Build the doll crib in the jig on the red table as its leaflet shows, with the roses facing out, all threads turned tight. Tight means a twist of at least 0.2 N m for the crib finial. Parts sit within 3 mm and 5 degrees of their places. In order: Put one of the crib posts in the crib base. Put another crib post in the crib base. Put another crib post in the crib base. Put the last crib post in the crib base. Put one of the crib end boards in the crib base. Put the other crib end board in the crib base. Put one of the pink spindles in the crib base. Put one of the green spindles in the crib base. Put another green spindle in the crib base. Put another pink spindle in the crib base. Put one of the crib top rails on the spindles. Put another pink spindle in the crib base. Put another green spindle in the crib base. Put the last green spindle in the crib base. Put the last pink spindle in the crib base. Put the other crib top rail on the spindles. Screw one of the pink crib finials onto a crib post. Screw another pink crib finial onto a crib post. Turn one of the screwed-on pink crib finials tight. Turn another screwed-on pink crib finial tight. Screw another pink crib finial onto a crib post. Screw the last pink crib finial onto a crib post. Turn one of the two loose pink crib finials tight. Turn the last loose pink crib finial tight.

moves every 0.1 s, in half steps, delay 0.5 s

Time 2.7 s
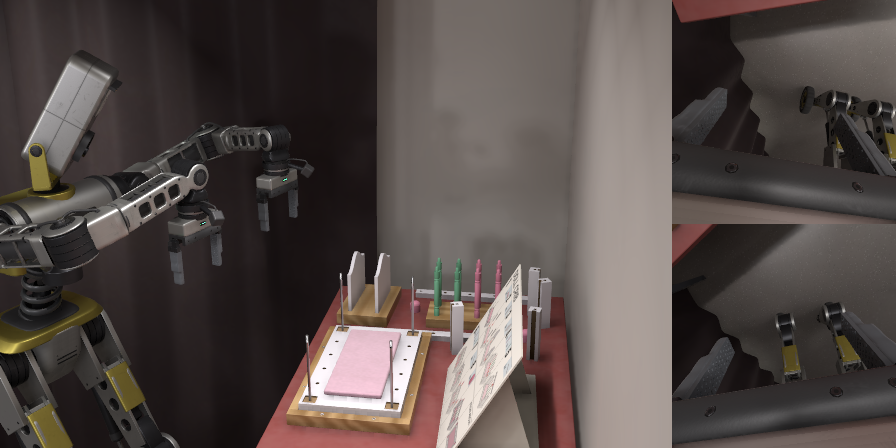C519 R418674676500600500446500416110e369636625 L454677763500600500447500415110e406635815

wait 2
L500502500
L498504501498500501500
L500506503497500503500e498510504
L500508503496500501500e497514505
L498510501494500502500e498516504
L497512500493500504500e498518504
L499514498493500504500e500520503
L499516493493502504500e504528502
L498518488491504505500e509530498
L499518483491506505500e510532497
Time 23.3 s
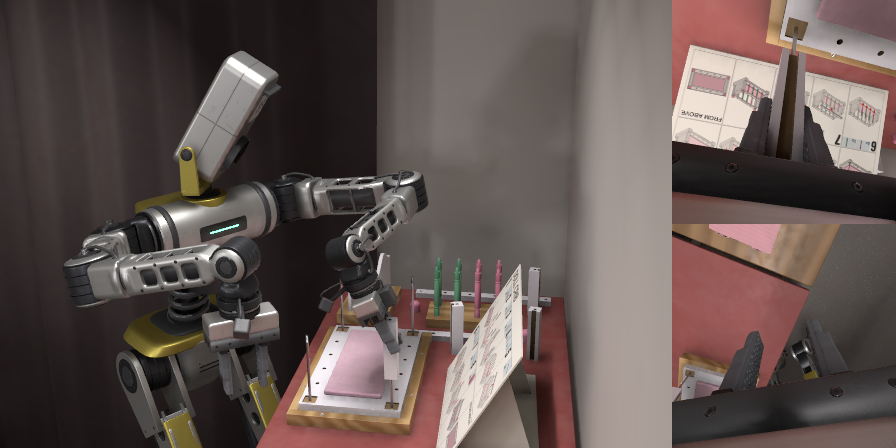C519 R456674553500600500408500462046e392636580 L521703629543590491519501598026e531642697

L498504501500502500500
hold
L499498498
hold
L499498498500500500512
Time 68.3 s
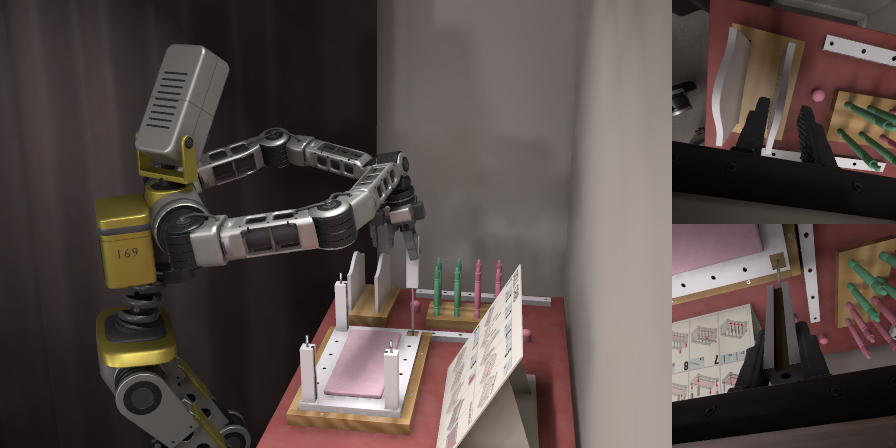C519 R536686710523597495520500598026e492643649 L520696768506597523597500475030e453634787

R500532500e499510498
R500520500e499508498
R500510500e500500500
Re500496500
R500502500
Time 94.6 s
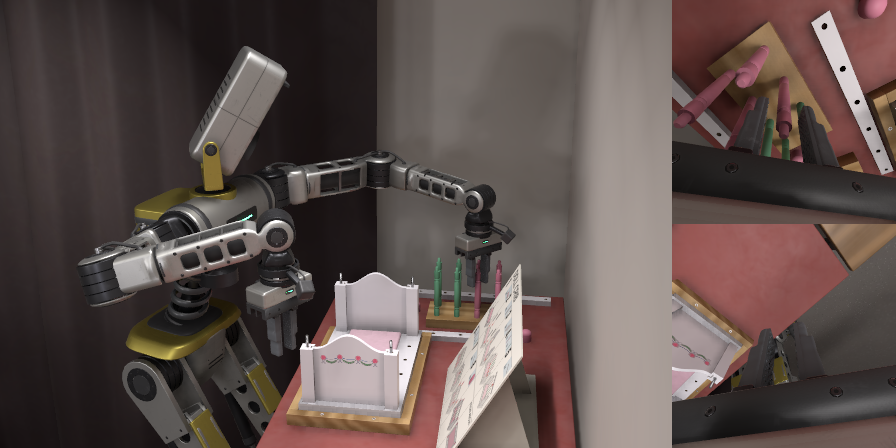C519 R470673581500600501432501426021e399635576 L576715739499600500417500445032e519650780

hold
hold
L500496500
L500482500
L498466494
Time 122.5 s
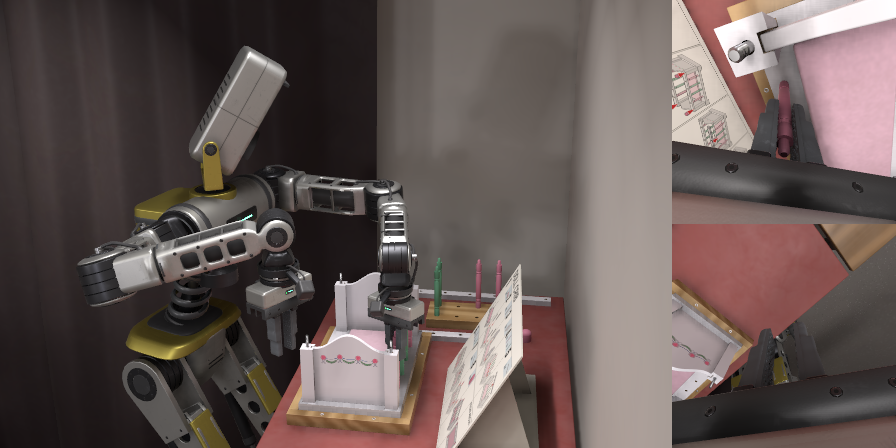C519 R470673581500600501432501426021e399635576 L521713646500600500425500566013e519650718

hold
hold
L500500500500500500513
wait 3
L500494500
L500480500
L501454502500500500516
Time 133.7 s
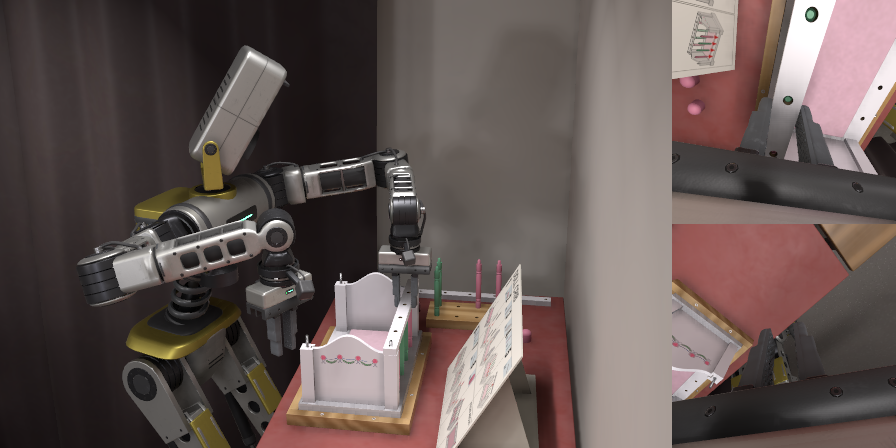C519 R470673580500600501432501426021e399634576 L529699682500600499402500520025e525641754

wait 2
L500488500
L503474503
L521458522503504497500
L541448546505508496500
L560456565506514498500
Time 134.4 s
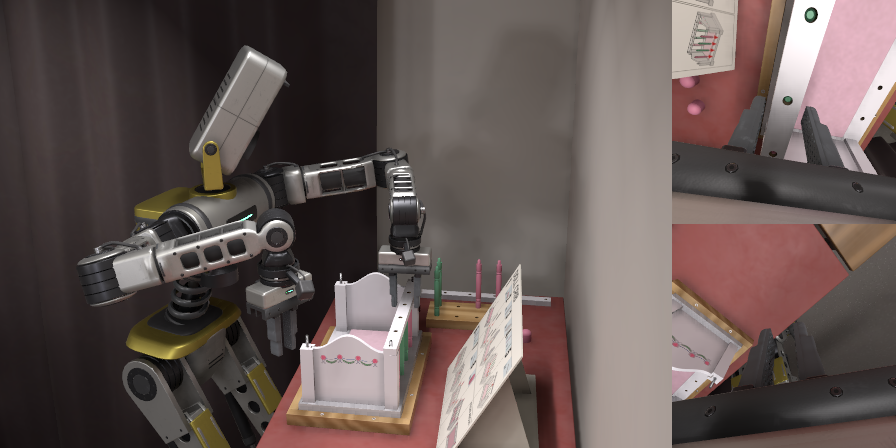C519 R470673580500600501432501426021e399634576 L528699682500600499402500520038e525641754

L569474576507516496500
L575488580506518495500e488496554
L577496582506518495494e487496550
L575502583509518495500
L577506582509516495500
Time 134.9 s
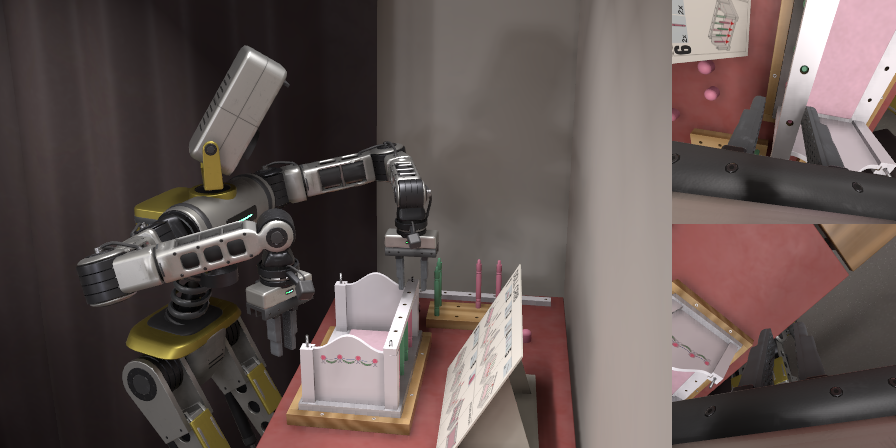C519 R470673581500600501432501426021e399634576 L536689691502600502403501526038e524637761

L577510582509516495500
L575512583509518495500
L574514582509518495500
L575516580507518496500e494502515
L575518580507518496500
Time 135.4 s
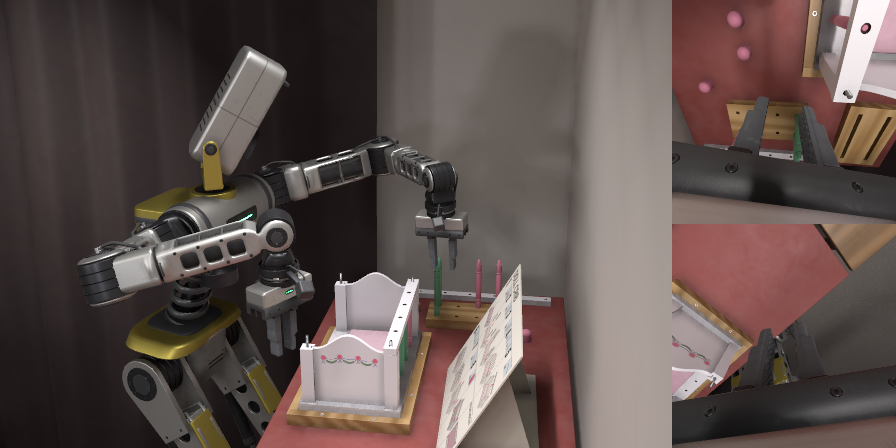C519 R470673580500600501432501426021e399635576 L556688712506600508409503541032e521638773

L575516580509518495500
L573518577509516495500
L570518574507516496500
L554516559506512498500
L536510537506508498500
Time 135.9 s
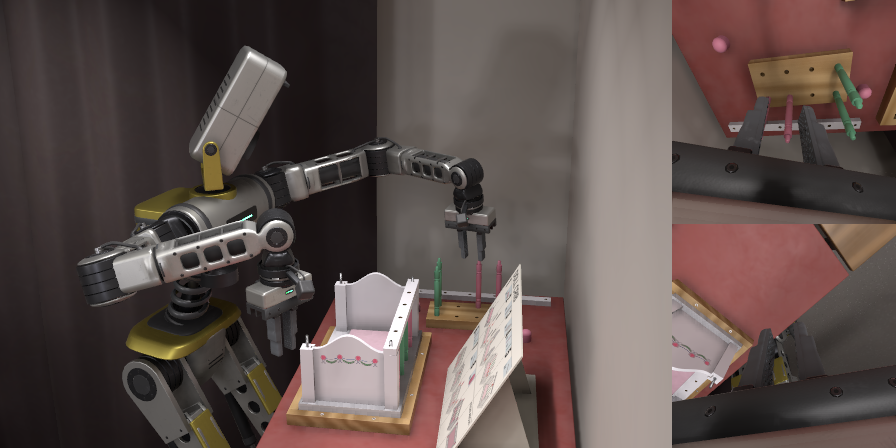C519 R470673580500600501432501426021e399635576 L576692735511599513417502556032e519640778

L518504516
L507502505502502499500
hold
hold
L500518497
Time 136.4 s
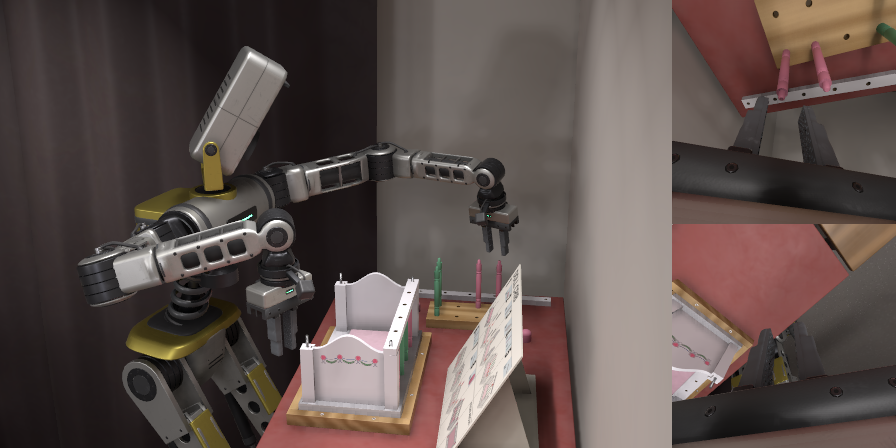C519 R470673581500600501432501426021e399635576 L592696752515597518424500565032e520643777

L500540494
L502568496e502518496
L502582499
L500574500
L500554500
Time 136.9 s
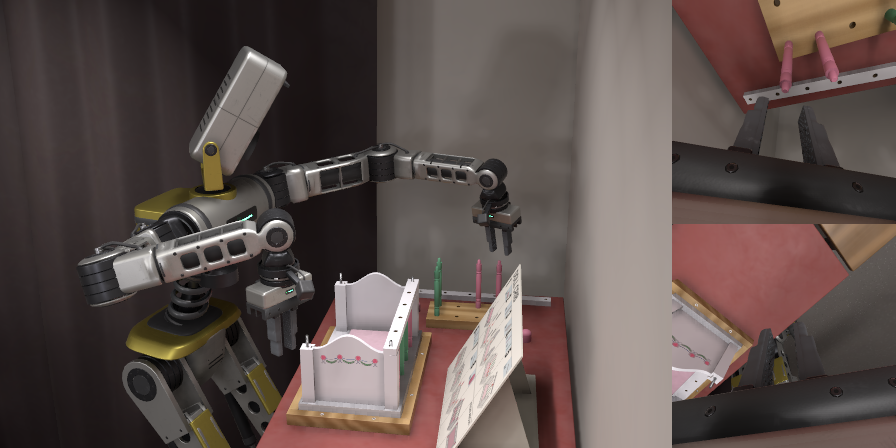C519 R470673580500600501432501426021e399635576 L593698753516597518425500566032e520644776

L500526497
hold
L500500500
L500500500500500500468
hold
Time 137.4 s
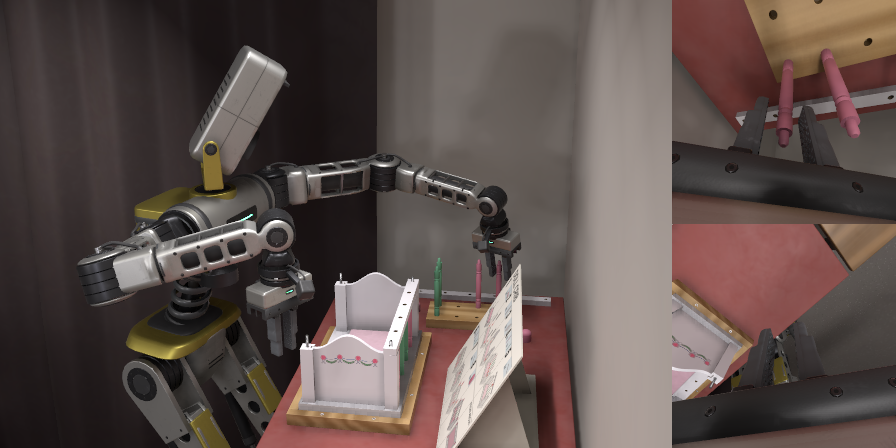C519 R470673581500600501432501426021e399634576 L593716752515597518425499566032e521650775

L500500500
hold
L500498500
L500484500
L499464498
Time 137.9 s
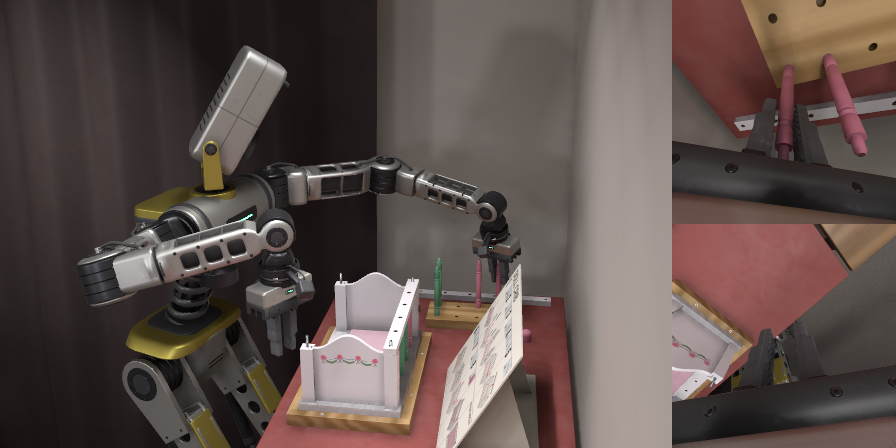C519 R470673581500600501432501426021e399634576 L593717752516597518425500566013e521650775

L495436494500498500500
L487414487497494500500
L474404472497488500500
L462408461498484501500e496458501
L452418449498480501500e499458493
L442428444497476503500
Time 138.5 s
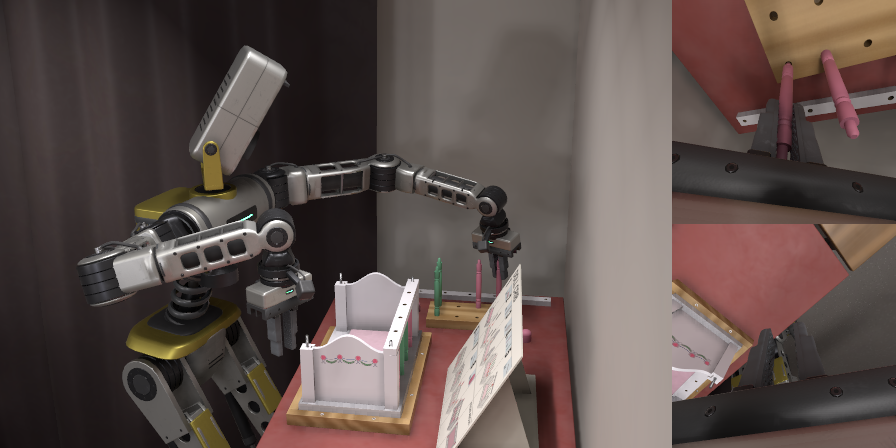C519 R470673581500600501432501426021e399634576 L592709751516597518424500566013e521648776

L434436440497472503500
L430442438497470503500
L425450438497468503500
L417458439497466503500
L413462440497466503500e497468487
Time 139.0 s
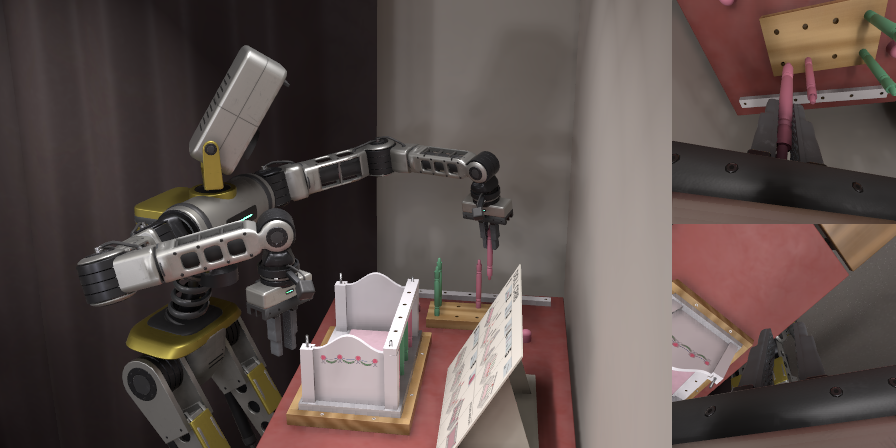C519 R470673580500600501432501426021e399635576 L582686740513598518415501553013e520638776

L408468444500466503500e492450484
L404476448500464503500e490450485
L401484450498464504500e491464486
L399490454498464504500e491464486
L396496460500462503500e491468486
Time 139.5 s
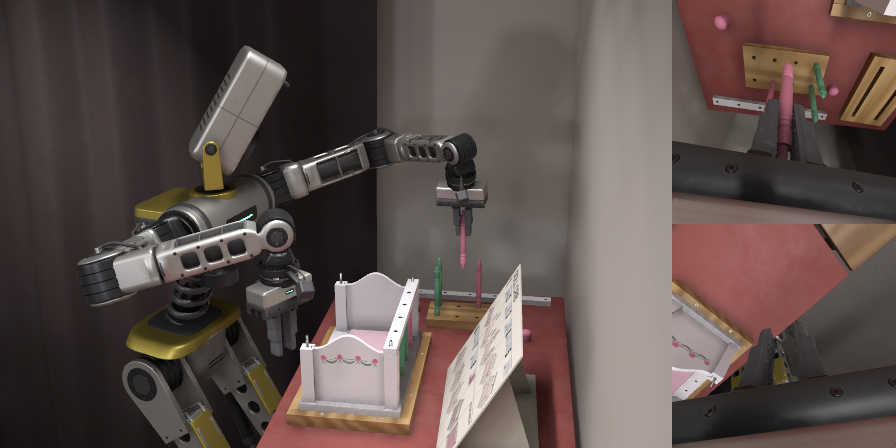C519 R470673581500600501432501426021e399634576 L561673724506598518403501526013e519631774

L392504465501462502500e493474488
L393514469500464503500e496482485
L393522475501464504500
L394532479503464503500
L398544484503468503500
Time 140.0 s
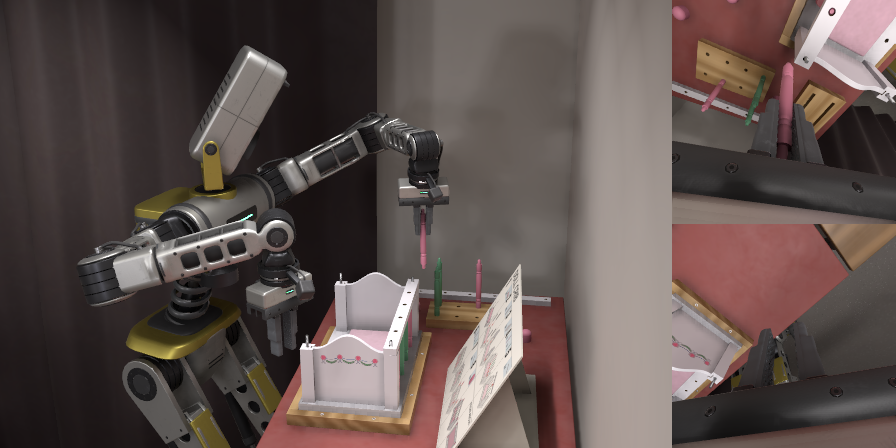C519 R470673581500600501432501426021e399634576 L535668712499598520400500493013e517620770

L403556487503470503500
L414570491500472503500
L425582495500476503500
L442592496501484502500
L459596498501488502500
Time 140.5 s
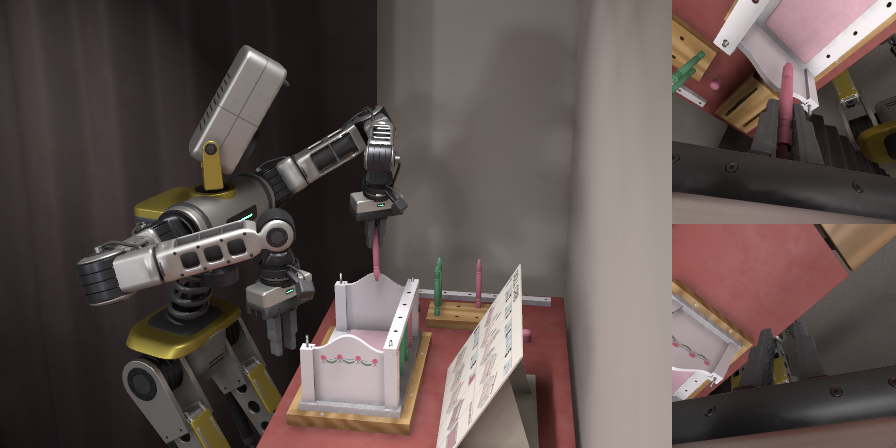C519 R470673580500600501432501426021e399634576 L507675706492598521407500462013e516617766

L477584498
L490566501
L497546500
L500530500
L500514500
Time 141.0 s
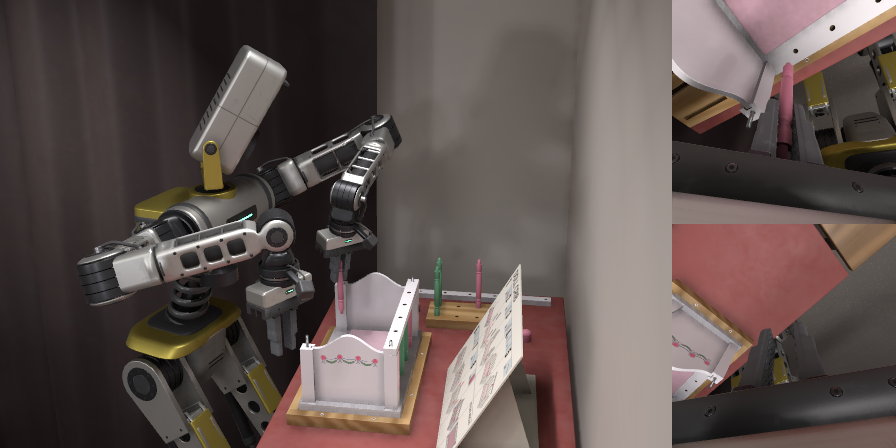C519 R470673580500600501432501426021e399634576 L490697704487597521416501446013e521623758

hold
hold
hold
L500504500
L500508500
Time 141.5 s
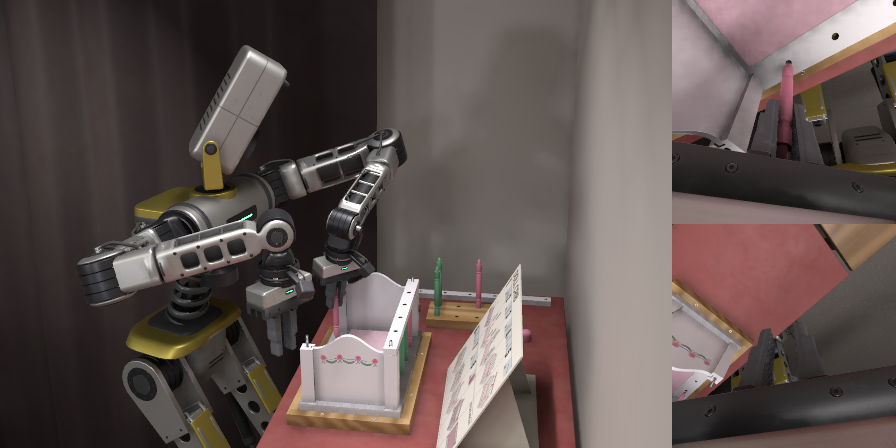C519 R470673580500600501432501426021e399634576 L488708704487597520417500445013e523629755

L500512500
L500514500e500502494
L500514500e500500494
L500512500
L500508500
hold
